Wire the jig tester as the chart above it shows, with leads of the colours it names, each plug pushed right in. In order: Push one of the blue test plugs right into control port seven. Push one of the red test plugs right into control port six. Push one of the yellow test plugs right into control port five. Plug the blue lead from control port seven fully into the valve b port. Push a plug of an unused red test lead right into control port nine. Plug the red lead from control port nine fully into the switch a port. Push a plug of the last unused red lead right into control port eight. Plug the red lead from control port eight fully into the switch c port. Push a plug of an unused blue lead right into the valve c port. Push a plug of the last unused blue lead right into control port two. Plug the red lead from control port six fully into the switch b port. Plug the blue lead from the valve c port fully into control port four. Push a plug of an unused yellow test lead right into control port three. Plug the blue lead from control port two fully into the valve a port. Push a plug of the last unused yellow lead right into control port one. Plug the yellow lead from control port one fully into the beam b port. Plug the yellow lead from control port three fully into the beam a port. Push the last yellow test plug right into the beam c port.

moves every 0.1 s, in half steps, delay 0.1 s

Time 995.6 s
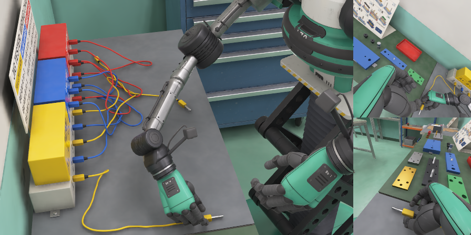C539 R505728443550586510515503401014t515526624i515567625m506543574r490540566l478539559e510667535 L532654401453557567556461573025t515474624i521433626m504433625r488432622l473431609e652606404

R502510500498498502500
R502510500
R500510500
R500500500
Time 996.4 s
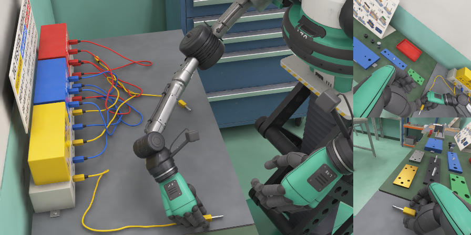C539 R505730443549587510516503401014t515526625i515567625m506543574r490540566l478539559e511668534 L533654402453557567556461573025t515474624i521433626m504433625r488432622l473431609e652606404

hold
R500498500
Rt500504500i500498500
Rt500506500i500496500
hold
Rt500505500i500496500
Rt500505500i500496500
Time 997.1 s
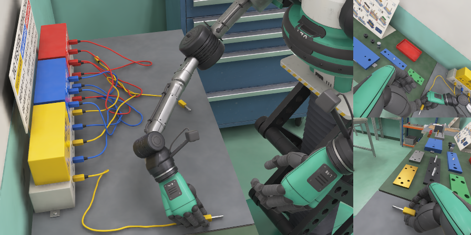C539 R505730443549587510516503401007t515532625i515563625m506543574r490540566l478539559e511668534 L532654401453557567556461573025t515474624i521433626m504433625r488432622l473431609e652606404

Rt500505500i500496500
Rt500505500i501495500
Rt500504499i500497499
Rt501510497i502491497m500500498r500501498l501500499
Rt501516494i502485494m500500497r500500497l501500497
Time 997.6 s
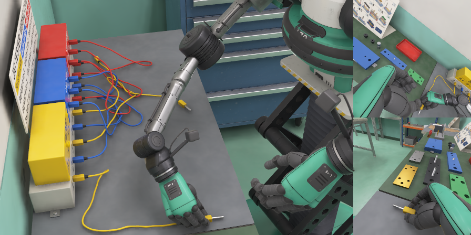C539 R505730443549587510516503401002t515535625i516561626m506543574r490540566l478539559e511668534 L532654401453557567556461573025t515474624i521433626m504433625r488432622l473431609e652606404

Rt502517493i503484494
R500498500t502518494i503483494m500500497r500500497
Rm500500497r500500497l500500498
Rt501517494m500500497l500500498
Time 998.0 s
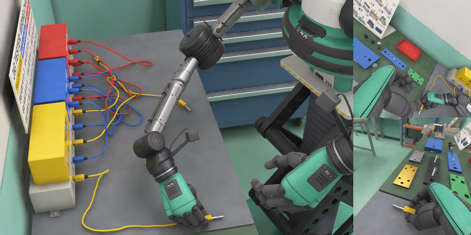C539 R505730443549587510516503401000t515537624i516560625m506544571r490540563l479539556e511668534 L532654401453557567556461573025t515474624i521433626m504433625r488432622l473431609e652606404

Rm500500497r500500497l500501498
hold
R500486502500502500500t502516494i502482493m500500497r500501497l500501498
R498460502500506500500
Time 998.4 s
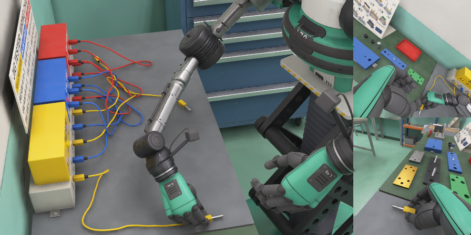C539 R505730443549587510516503401000t515537624i517560626m506544568r490540560l479540554e511668534 L532654401453557567556461573025t515474624i521433626m504433625r488432622l473431609e652606404

R491442506500522500500m500500497r500501498l500501498
R485438514500544500500
R475446526500560500500
R467454534498566498500t503517494m500501498r499501499l500501499
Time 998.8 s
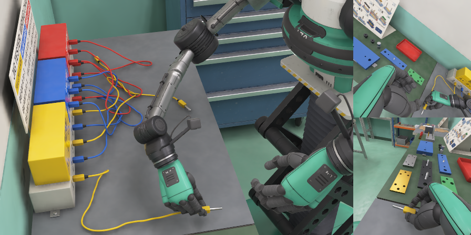C539 R504720444549587503500503400000t515537624i516560625m507544565r490541557l478541552e506667545 L533654401453557567556461573025t515474624i521433626m504433625r488432622l473431609e652606403

R462466539498566498500e485490598
R460474540498566498500
R458480540498566498500i503483494r500502499
R456486541498566498500
